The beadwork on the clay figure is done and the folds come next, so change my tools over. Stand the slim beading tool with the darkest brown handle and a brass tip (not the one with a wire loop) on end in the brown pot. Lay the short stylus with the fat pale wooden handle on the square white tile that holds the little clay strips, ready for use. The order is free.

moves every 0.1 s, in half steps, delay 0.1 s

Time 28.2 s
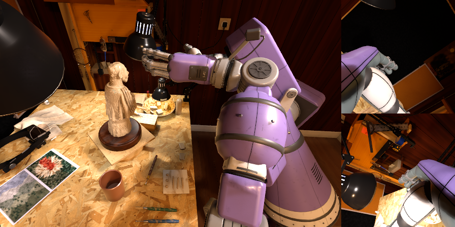C541 R537587446401509485489532594096t515488623i521606624m504606625r487607622e629600483 L500545363453504588588500547096t515512623i521394624m504394625r487393622e530587274

hold
Lm500502500
Li498500500m500519499r500511501
Li496500500m500544485r500542494
Li495500500m502555462r502563467
Lm502540457r503550448
Li498500500m502517469r502523456
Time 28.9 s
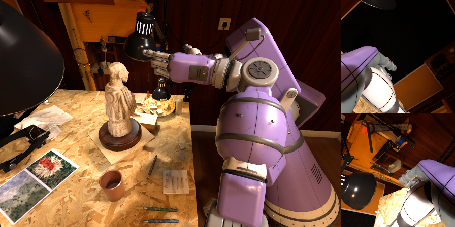C541 R537587446401509485489532594096t515488623i521606624m504606625r487607622e629600483 L500545363453504588588500547073t515512623i516395624m505453591r489457590e530587274

hold
Lm500501494r500500492
Li500501500m500500496r500499496
L497500502493494505500t500494501i500506501
L492502506485486513500t500489501i500511501
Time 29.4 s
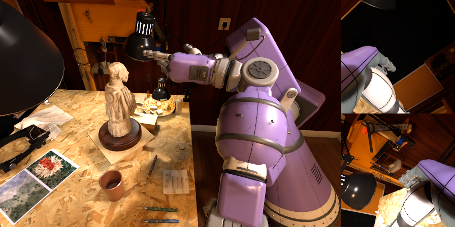C541 R537587446401509485489532594096t515488623i521606624m504606625r487607622e629600483 L500545363453504588588501547071t515512623i515396624m506456575r490460566e530587274

L484506511472476519500t500488501i500514501
L471514518460466523500t500487500i500514500
L459522521450462522500t500487500i500513500
L454532522443462520500t500487500i500513500
L453542520438462516500t500487500i500512500e503428554
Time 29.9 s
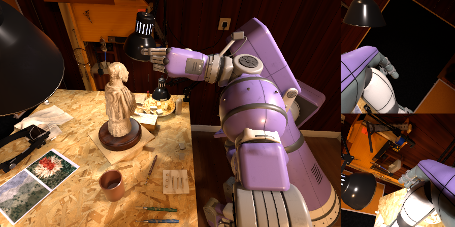C541 R537587446401509485489532594096t515488623i521606624m504606625r487607622e629600483 L490550367427524564568539563037t515490624i516419625m506456575r490460566e541569280

L454550517437462511500t500489500i500511500e477438565
L454558517436464505500t500491500i500505500e466446570
L458566517434466499500t500493500i500504500e472446575
L463576513433470490500t500495499i500508499m500500499r500500499e469456575
L468588510432474486500t499500500i499502500m500500499r501500500e467462579
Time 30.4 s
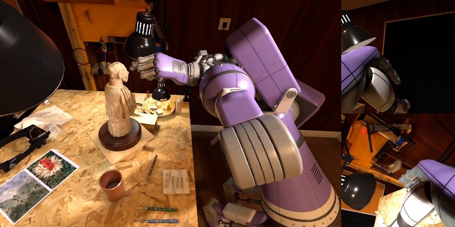C541 R537587446401509486489532594096t515488623i521606624m504606625r487607622e629600483 L480565369413544521549573548019t515477624i516429625m506456574r490460566e535556294

L472598509435476479500t500496499i500504499e462470579
L477610509435478472500t501487497i501511497m500500498r500500498e451484584
L484618509438484467500t500500501i499498500m500500501r499500500e451492584
L490626507442488462500t500504501i499495501e442506581
L498626504450492459500i499492502r500500501e436520573
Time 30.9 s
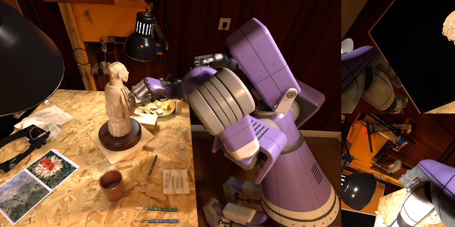C541 R537587446401509486489532594096t515488623i521606624m504606625r487607622e629600483 L474598369429563469564576508013t515473624i515434625m506457574r490460565e521550321

L503628505458494456500e439528571
L509630506462498456500
L514628510465500456500e440544565
L517622510472502459500e438558555
L521628510475504457500e443562554
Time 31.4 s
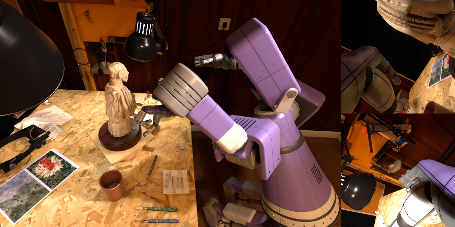C541 R537587446401509486489532594096t515488623i521606624m504606625r487607622e629600483 L478632370456570444588546488017t515476624i515431625m506456575r490460566e505561339

L524628510478506457500e447566551
L526624513482508459500e449578542
L525614512484508463500e457576537
L522602511489508466500e464572525
L517578508493506476500e471562510
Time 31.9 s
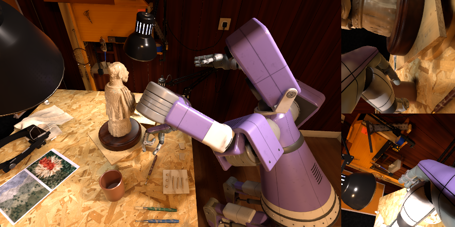C541 R537587446401509485489532594096t515488623i521606624m504606625r487607622e629600483 L484661373476571434597512477017t515476624i515431625m506456575r490460566e494576350

L511560502496504481500
L504536499499502488500
L502514499
hold
hold
